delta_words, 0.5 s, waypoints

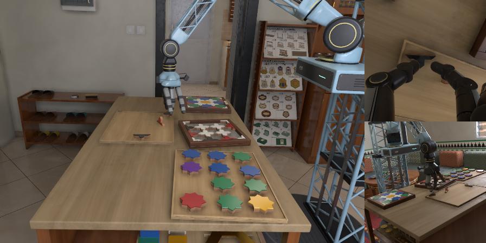R -50 405 1309, 1 100 -1, 35 -1 -94, 20, tips 0 -23 176, 30 124 157, 0 21 178, -30 125 157. Base. Camera 466, 1 34 94, 100 -4 0

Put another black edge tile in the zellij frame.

R left 7 down 9 away 4 tipleft 1t500500500i500500500m500500500r500500500
